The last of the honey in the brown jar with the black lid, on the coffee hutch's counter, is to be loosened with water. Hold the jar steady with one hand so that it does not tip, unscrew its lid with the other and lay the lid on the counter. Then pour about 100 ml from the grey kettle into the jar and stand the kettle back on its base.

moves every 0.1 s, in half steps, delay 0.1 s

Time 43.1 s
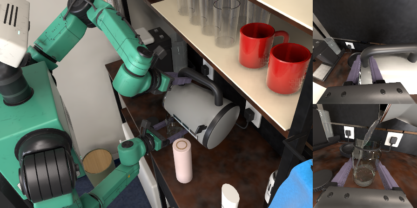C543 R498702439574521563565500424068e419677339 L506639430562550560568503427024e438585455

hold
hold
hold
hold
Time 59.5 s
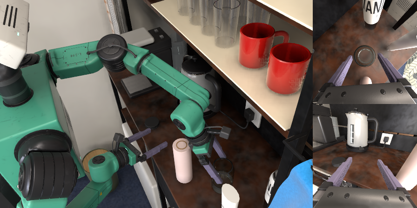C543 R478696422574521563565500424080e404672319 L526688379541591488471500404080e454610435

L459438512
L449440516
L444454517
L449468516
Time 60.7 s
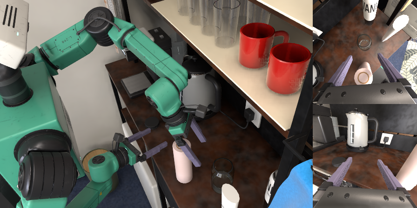C543 R478696422574521563565500424080e404672319 L512674384540591488471500404080e448597446

L497500501
hold
hold
hold
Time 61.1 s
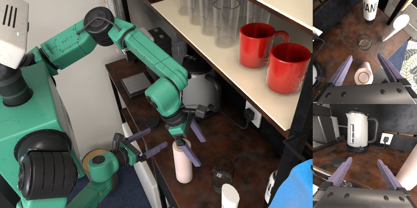C543 R478696422574521563565500424080e404672319 L512675384540591488471500404080e448597446

hold
hold
hold
hold
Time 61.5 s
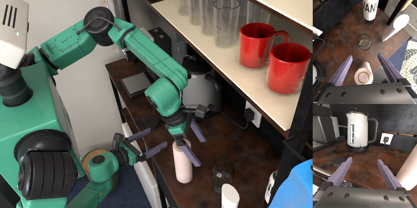C543 R478696422574521563565500424080e404672319 L512675384540591488471500404080e448597446

hold
hold
hold
hold
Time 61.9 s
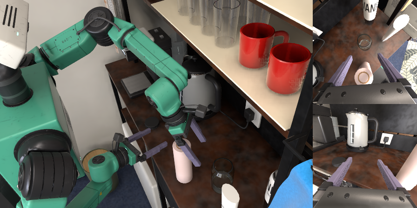C543 R478696422574521563565500424080e404672319 L512675384540591488471500404080e448597446

hold
hold
hold
hold
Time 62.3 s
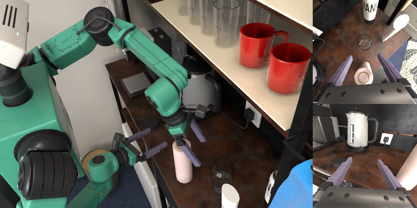C543 R478696422574521563565500424080e404672319 L512675384540591488471500404080e448597446

done
